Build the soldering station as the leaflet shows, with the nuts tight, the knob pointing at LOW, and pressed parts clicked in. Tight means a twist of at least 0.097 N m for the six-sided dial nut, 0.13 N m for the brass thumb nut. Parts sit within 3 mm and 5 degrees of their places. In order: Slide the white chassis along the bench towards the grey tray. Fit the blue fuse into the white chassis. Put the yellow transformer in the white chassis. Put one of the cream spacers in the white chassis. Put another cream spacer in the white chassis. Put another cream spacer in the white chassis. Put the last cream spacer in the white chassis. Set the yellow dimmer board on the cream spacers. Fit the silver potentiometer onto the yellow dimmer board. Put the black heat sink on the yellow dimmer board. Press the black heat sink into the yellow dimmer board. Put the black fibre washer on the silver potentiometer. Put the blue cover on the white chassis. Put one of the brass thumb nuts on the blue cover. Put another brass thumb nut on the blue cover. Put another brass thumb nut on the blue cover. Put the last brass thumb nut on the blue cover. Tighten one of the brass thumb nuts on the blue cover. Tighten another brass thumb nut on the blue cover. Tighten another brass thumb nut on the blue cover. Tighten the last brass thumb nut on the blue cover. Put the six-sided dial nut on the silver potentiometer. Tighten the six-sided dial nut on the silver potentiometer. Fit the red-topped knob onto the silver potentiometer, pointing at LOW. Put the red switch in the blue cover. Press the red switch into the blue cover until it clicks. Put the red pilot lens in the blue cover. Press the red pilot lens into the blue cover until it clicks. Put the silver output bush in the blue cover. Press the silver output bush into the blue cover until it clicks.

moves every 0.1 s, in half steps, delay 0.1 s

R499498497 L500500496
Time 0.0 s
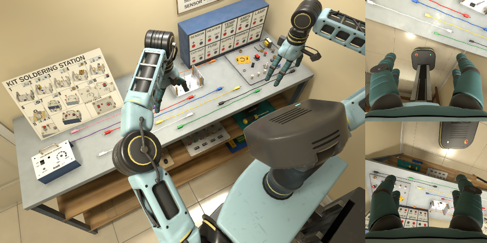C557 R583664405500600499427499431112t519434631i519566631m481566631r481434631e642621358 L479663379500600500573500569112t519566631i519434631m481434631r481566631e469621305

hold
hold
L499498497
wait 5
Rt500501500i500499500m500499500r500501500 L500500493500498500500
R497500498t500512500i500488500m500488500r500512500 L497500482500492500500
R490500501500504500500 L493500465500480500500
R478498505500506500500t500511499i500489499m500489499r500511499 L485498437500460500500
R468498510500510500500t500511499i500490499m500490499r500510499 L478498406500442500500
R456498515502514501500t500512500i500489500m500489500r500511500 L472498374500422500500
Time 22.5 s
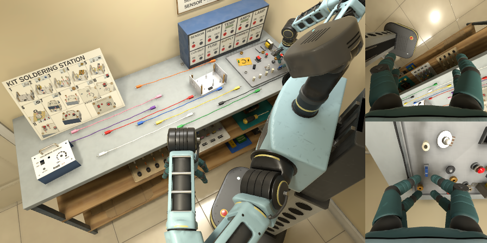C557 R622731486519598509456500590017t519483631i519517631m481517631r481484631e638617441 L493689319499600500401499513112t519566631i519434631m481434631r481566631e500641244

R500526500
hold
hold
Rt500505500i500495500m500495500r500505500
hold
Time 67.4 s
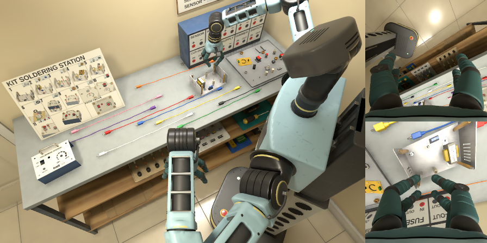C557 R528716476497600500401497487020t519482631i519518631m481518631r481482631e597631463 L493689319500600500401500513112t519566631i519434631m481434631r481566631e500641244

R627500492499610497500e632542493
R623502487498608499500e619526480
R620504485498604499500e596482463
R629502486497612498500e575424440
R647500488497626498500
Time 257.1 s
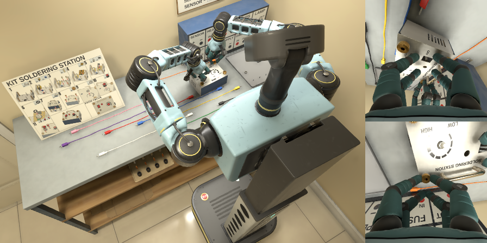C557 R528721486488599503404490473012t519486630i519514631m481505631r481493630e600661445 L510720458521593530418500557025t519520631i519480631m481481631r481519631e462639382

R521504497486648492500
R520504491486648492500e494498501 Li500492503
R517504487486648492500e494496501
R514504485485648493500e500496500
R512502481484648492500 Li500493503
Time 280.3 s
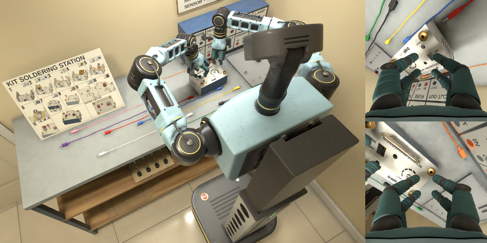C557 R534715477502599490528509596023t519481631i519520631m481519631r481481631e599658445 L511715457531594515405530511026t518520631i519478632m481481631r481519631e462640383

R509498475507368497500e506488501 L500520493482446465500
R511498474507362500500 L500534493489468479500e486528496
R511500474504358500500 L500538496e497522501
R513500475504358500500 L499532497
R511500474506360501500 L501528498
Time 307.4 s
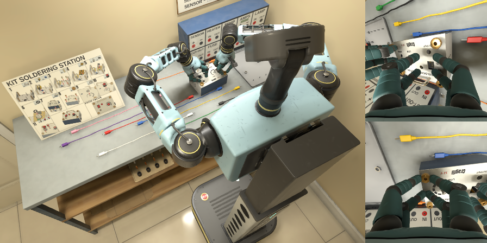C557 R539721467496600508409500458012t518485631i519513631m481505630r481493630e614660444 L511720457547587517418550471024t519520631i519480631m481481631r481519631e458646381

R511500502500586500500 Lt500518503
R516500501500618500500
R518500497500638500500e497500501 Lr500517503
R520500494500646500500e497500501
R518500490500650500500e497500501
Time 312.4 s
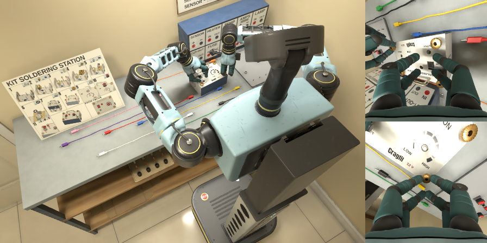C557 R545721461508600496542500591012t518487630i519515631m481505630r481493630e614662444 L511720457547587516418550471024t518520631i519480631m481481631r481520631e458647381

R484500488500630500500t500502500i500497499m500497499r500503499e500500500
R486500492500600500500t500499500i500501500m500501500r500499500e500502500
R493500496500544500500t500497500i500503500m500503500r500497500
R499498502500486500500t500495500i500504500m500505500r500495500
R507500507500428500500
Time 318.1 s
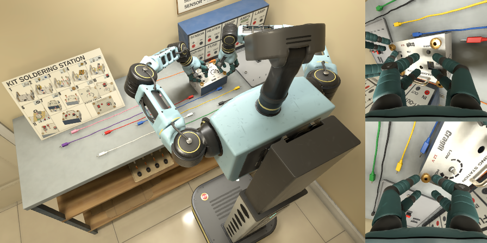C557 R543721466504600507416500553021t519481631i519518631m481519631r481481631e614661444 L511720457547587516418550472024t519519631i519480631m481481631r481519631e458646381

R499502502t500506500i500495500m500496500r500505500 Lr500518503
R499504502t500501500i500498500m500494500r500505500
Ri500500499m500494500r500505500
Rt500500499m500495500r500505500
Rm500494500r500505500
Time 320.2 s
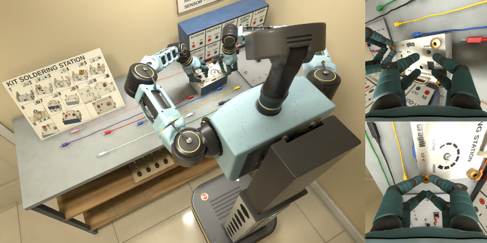C557 R545722465507600504456500590010t518487630i519513630m481504630r481495630e614662444 L511720457547587516418550472024t519520631i519480631m481481631r481520631e458646382

R500500500498508499500t500507497i500488495m500489494r500511494
R500498500498516499500t500499500i500501500m500501500r500499500
R499498497498522499500t500497500i500503500m500503500r500497500
R499498497500524500500t500496500i500505500m500504500r500495500 Lr500519503
R499498497500522500500t501495500i500506500m500510500r500490500
R499498497500520500500t501495500m500510500r500490500 Lt500518503
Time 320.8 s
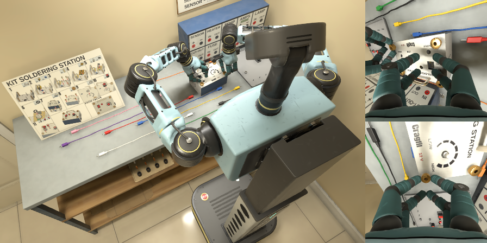C557 R545722464508600503464500593017t517483630i519517630m481508630r481492630e614662444 L511720457547587516418550472024t519520631i519480631m481481631r481520631e458646382

Rt501500501i500500501m500508501r500492501
R498494499500508500500
R500490500
R499484502
R499480502m500501500 Lr500518503
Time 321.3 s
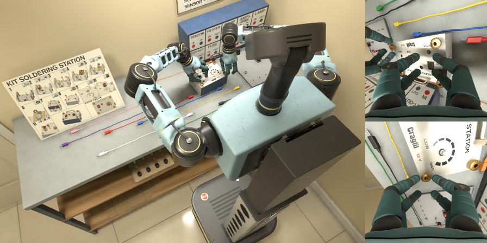C557 R545720464508600502473500596021t518481631i519519631m481518631r481482631e614662444 L511720457547587516418550472024t519520631i519480631m481481631r481520631e458646382

R497480501
hold
R500492500
hold
hold
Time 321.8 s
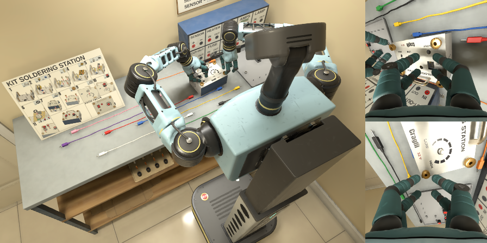C557 R545717464508600502473500596021t519482631i519519631m481519631r481482631e614661444 L511720457547587516418550472024t519520631i519480631m481481631r481520631e458646382

R497500501
hold
L499522497
R499496502 L499506497
R497492501498502499500t500499500i500501500m500501500r500499500 L500486496499500502500
R491488504491516499500e486490503 L500466488498494515500
R482488506482536498500 L498452477493486534500
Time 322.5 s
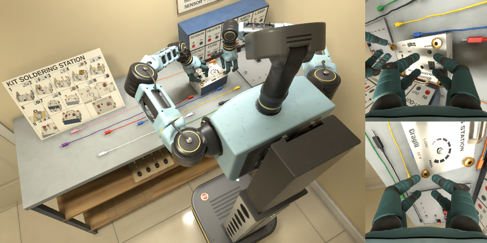C557 R545717464508600502474500596021t519482631i519519631m481519631r481481631e614661444 L511719457547587516418549471028t519523632i519480631m481481631r481523632e458645381

R470490510470566503500 L499456464487476558500t500506500r500504500
R461492513457592509500 L499470457481468576500t500489498r500489498
R454498516449612518500 L495494462481468573500t500484497r500485497
R451502519446620526500 L494510472483474558500r500487497
R452504520453614530500e513532494 L493512484489482536500t500493498
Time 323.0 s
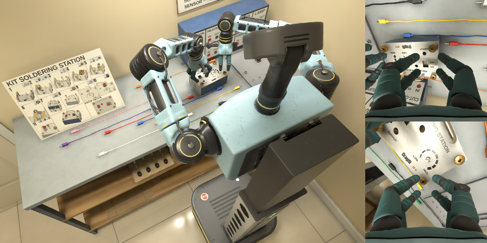C557 R539715466500598478517522596022t519481631i519520631m481519631r481481631e608662445 L510713451512599512412516455031t519527632i519480631m481481631r481527633e471627383

R457506516462600531500e530530493
R470518510475570522500 Lr500498500
R483532504486542515500 Lt500499500
R493536500495520508500
R497534498 L499500497
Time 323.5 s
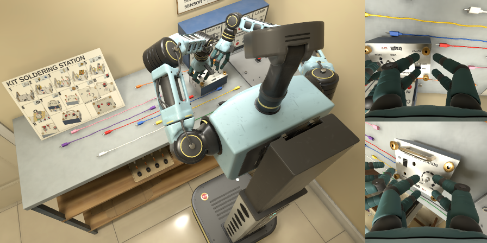C557 R531717469466587464562549562023t519481631i519520631m481519631r481481631e611668443 L509715449496600507415500448024t519520631i519480631m481481631r481520631e479625385

R499530497
R499524497
Rm500503501
R497518493i500505502m500506502
Ri500508503m500508503
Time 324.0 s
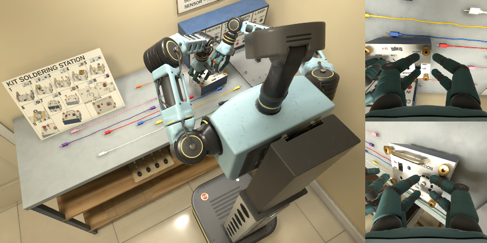C557 R531721470463586466563550559017t519481631i519514629m481514629r481481631e612670443 L509715449495600507414500448023t519519631i519480631m481481631r481519631e479625385

Ri500510504m500510504
Ri500511504m500511504
Ri500512504m500512504
Ri500513504m500513505
Ri500515504m500515505
Ri500516505m500516505 L497502498
Ri500516505m500517505
Ri500517504m500517505
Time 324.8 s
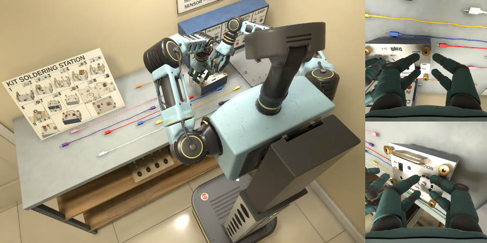C557 R531721470463586466563550559018t519481631i519515630m481515630r481481631e612670443 L509715449495600507414500448023t519519631i519480631m481481631r481519631e479625385

Ri500518504m500518505
R496520495498500499500i500518504m500519504 L497500501
Ri500519504
Ri500520504m500520504
R498520496i500520504m500521504
Ri500521504m500521504 L497504501
Ri500521504m500522504 L499508502
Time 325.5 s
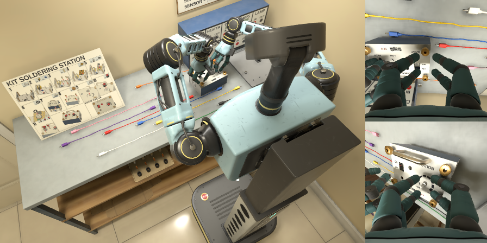C557 R530721469463586466563550559019t519481631i519516630m481516630r481481631e612670443 L509715449495600508414500448023t519519631i519480631m481481631r481519631e479625385

Ri500522504 L499512502
Ri500522504m500522504 L499514502
Ri500523504m500523504 L499516502
L499516502
Ri500524504m500524504 L499518502
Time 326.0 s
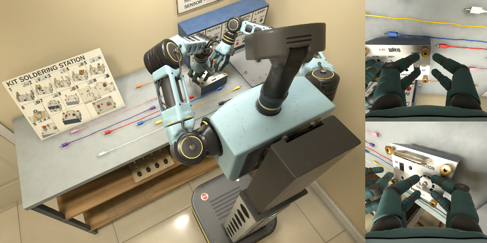C557 R530720469463586466563550559020t519481631i519517630m481517630r481481631e612670443 L509717449495600508414500448023t519519631i519480631m481481631r481519631e479627386

L499518502
Ri500524503m500524504 L499518502
Ri500525503m500525504 L499516502
L499514502
Ri500525503 L499510502
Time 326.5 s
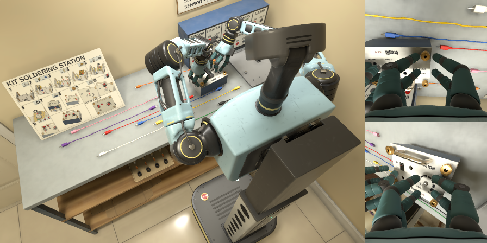C557 R530720469463586466563550559021t519481631i519518631m481518631r481481631e612669443 L509720449495600507414500448023t519519631i519480631m481481631r481519631e479629387

Ri500525503m500525503 L499508502
R501524498m500526503
Ri500526503
hold
Rm500526503
hold
Ri500526503 L500502500t500496500i500505500m500504500r500495500
L502498501499502502500
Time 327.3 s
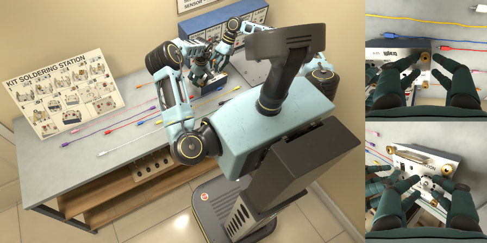C557 R530720469463586466563550559022t519481631i519519631m481519631r481481631e611669443 L509722449496600508414500448023t519519631i519480631m481481631r481519631e479629387

Rm500527503 L502494501t500496500m500504500r500495500
Lt500496500i500499500m500504500r500495500
Ri500527503 Lt500496500m500504500r500495500
Lt500496500m500504500r500495500
L501500503500506500500t500501500m500504500r500495500
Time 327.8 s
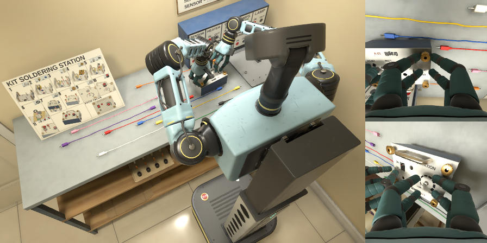C557 R530720469463586466563550559022t519481631i519519631m481519631r481481631e612669443 L509721449495600507414500449016t519514631i519482631m481486631r481512631e480629387

L504502505500526500500m500504500r500495500
Rm500527503 L508502505500554500500m500504500r500495500
L513502506500590500500m500504500r500496500
L517502503500620500500m500504500
L521502501500640500500t500499500i500502500m500501500r500498499
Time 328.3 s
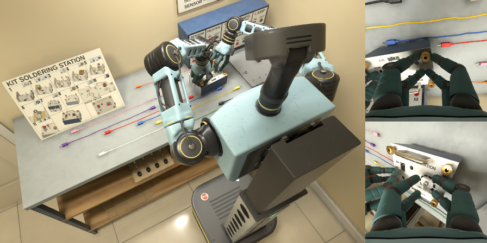C557 R530720469463586466563550559022t519481631i519519631m481519631r481481631e612669443 L510721449497600508404500471018t519515631i519481631m481492631r481506631e478630387

L523502498500650500500t500495499i500507498m500506497r500493497
L520502494500654500500t500492497i500512496m500511495r500488494
Ri500527503m500528503 L518502490500656500500t500491496i500512495m500512493r500487493
L516502486500656500500i500511496m500513494r500487494
L513500482500656500500m500512494r500487494
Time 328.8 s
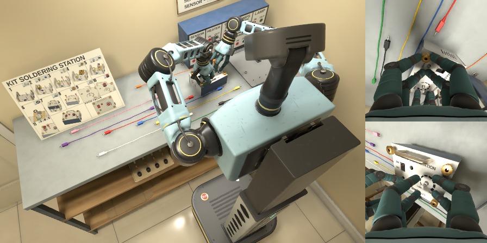C557 R530720469463586466563550559022t519481631i519519631m481519631r481481631e612669443 L514721448505600507424499565012t519513631i519485630m481493631r481504631e472636387

Ri500528502 L508500479500656500500t500492497
L504500479500656500500
L499502478500656500500e490522501
L495500478498654499500e494516501
L489500479499654502500
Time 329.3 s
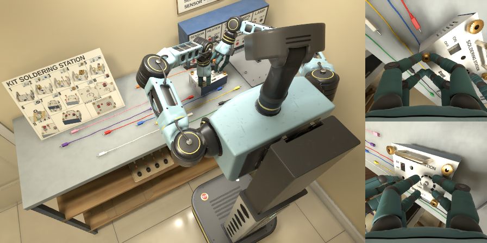C557 R530720469463586466563550559022t519481631i519519631m481519631r481481631e612669443 L516721444508600499520499598012t519514630i519486630m481493630r481504631e468642387

L486500482499656502500
Rm500528502 L482502487499656502500
L480502490497656501500
L477500495498654499500
L477502500498656499500
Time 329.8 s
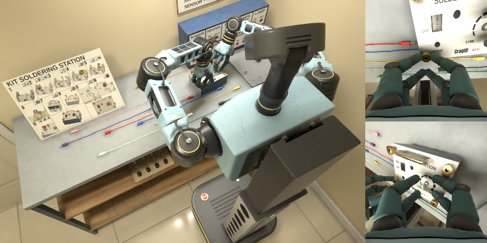C557 R530720469463586465563550559022t519481631i519520631m481520631r481481631e612669443 L513721441503600492596500530012t519514631i519486630m481493630r481504631e467645387

L476502504500656500500
L478502510499656502500e502504501
L480500513499656502500e503500502
Rm500528503 L483500516499650502500t500494498i500507498m500509497r500491496
L486500515499630502500t500498499i500502499m500503499r500497499
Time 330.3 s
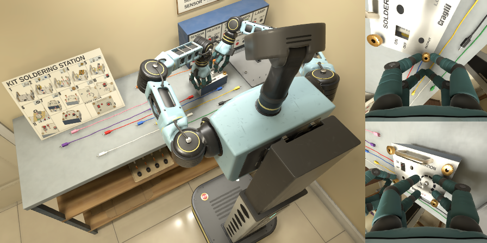C557 R530720469463586466563550559023t519481631i519520631m481520631r481481631e612669443 L509721442495600494572499431012t519514630i519486630m481493630r481504631e467647387

L490500513500596500500t500502500i500499500m500499500r500501500
L494500506500538500500t500504500i500497500m500497500r500503500
L498500499500480500500t500506500i500496499m500494499r500506499
L505500492500422500500t499506501i500495500m500491500r500512500
L510500487500382500500t499501500i500498500m500492500r500511500
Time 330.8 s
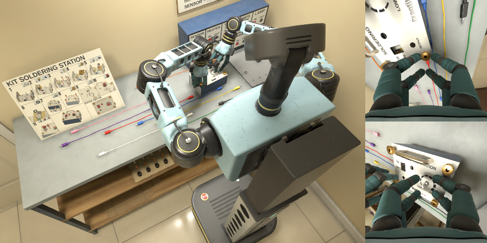C557 R530720469463586466563550559023t519481631i519520631m481520631r481481631e612669443 L507721444492600497527500404020t519517630i519482631m481490631r481507631e467647387

L515500488499360502500i500501500e504492500
L517500487499350502500i500502501m500497500e504490500
L520500491500346500500e503486499
L522500495500344500500r500501500
Ri500527503 L522502502500344500500
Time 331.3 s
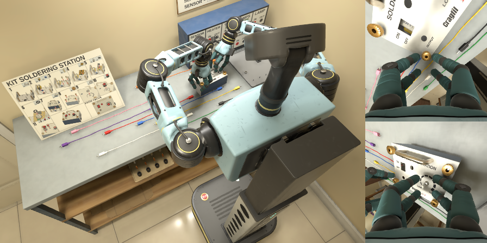C557 R530720469463586466563550559023t519481631i519520631m481520631r481481631e611669443 L510721441497600492592500461022t518519631i519481631m481482631r481518631e467646387

L523502505498344499500
Rm500527503 L521502511498344499500
L519500514500344500500
L516500519500344500500
L512500522500346500500
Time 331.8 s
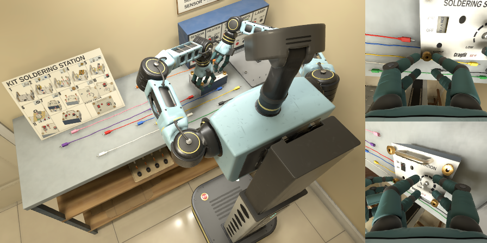C557 R530720469463586466563550559023t519481631i519520631m481520631r481481631e612670443 L514721441506600494579500562021t518519631i519481631m481481631r481519631e468644387

L510502522500346500500e510476499
Ri500526503 L504502524500344500500e513474501
L499500525500344500500e516470501
L494502525501344498500e516472501
L489502521501344498500e519468500
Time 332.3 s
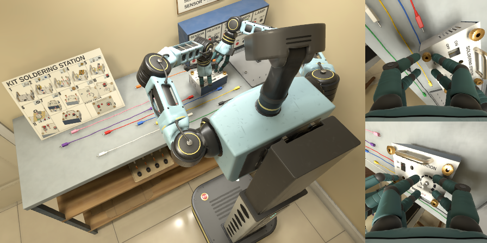C557 R530720469463586466563550559023t519481631i519520631m481520631r481481631e612669443 L516721446508600502484499599021t518519631i519481631m481481631r481519631e470640387

L486502519500344500500t500496501i500506500m500505500r500495500
L482502514498344499500
Rm500526503 L481500512500344500500t500496500i500506500r500495500
L479500508500346500500t500494500i500501499m500505500r500495500
L478502505500350500500t500499500m500505500r500495500
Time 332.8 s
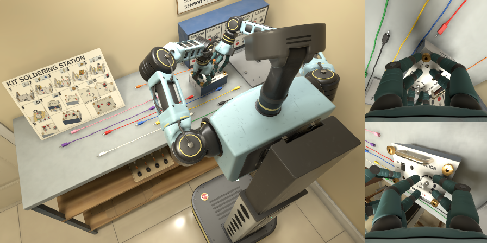C557 R530720469463586466563550559023t519481631i519520631m481520631r481481631e612669443 L513721449502600508406500534015t518515631i519484632m481485631r481514631e474634387

L480502502500370500500m500505500r500495500
L486502500500398500500m500505500r500495500
Ri500525503 L491502499500436500500m500505500r500495500
Li500501500m500505500r500495500
Lt500496499i500505499m500502499r500497499
